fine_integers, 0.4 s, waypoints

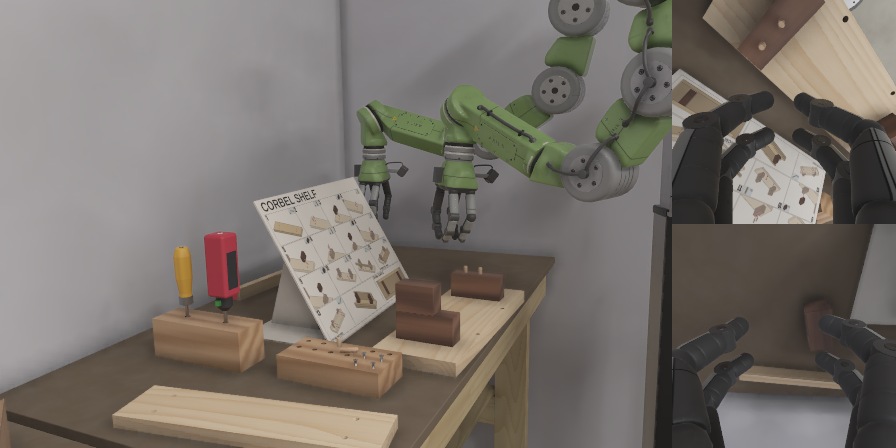R 530 -397 149, 2 -3 -100, 34 94 -2, 58, tips 18 -37 147, 18 37 147, -18 37 147, -18 -37 146. L 364 -58 167, 11 3 -99, -33 95 0, 16, tips 18 15 146, 18 -17 147, -18 -16 147, -18 16 147. Base. Camera 481 1224 420, 9 -98 -17, -100 -9 -4
52953,-39686,14912,5329,30657,-443,5771,1813,-3687,14655,1842,3684,14655,-1842,3680,14666,-1842,-3690,14643,36389,-5755,16711,-4996,29877,250,1587,1785,1536,14633,1842,-1652,14666,-1843,-1614,14684,-1842,1602,14705,0,0,0

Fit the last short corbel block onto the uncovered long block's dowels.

57678,-35929,9711,3143,31260,1,5748,1807,-3612,14669,1842,3642,14632,-1842,3730,14638,-1842,-3638,14675,40412,1815,19648,-4475,29861,358,1694,1885,1598,14634,1842,-1724,14668,-1842,-1612,14692,-1842,1648,14717,5,-10,-2
